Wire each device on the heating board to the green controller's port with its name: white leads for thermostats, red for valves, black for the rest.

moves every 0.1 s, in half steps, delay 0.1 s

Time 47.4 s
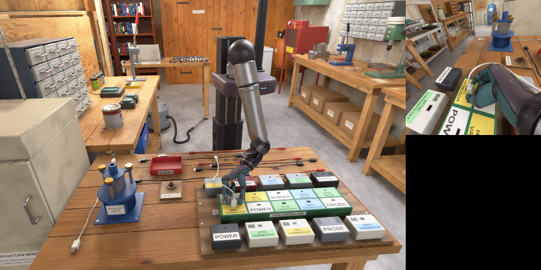C528 R525652412499573432400495495014t516526624i515568625m507542571r490541562l478540556e534536475

R500462532m500501501r500500502l501500502
R499442547m500501501r500500502e494440515
R499424562e491424522
R496412574r500499501l500500501e487410532
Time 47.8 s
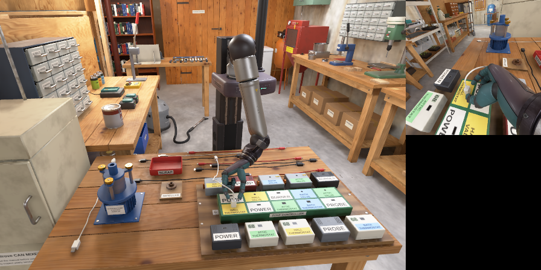C528 R525647417499573432400495495014t516526624i515568625m507543573r490541565l479540558e534530476

R495408578r500499501e490406537
R494412573e491412539
R496422565e493422538
R496436554e495436535
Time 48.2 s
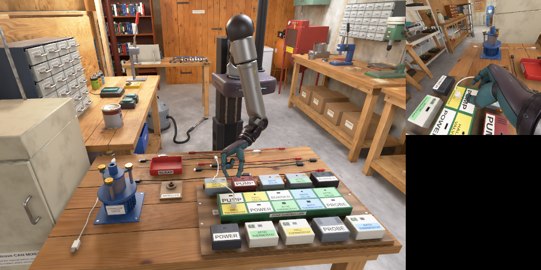C528 R525632429499573432400495495015t516526624i515568625m507543574r490540566l478540559e532514482

R497448544e499452530
R497462533e499464523
R497474523
hold
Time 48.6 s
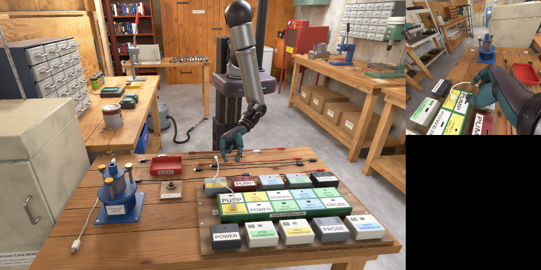C528 R524622437499573432400495495015t516526624i515568625m507543574r490540566l478540559e531504487

hold
hold
hold
R499500502498502499500
R499500504498504499500
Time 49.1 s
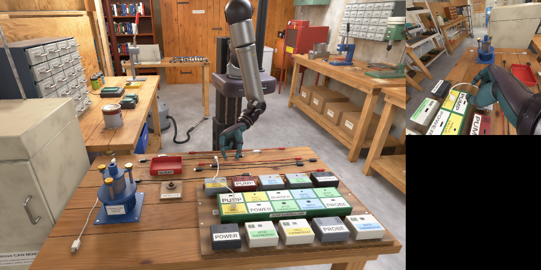C528 R524621439499573432400495495015t516526624i515568625m507543574r490540566l478540559e531503489

R495500507495508496500
R493502508494512493500e505502498
R489502511492516488500e507502499
R486504514488522487500e512502496
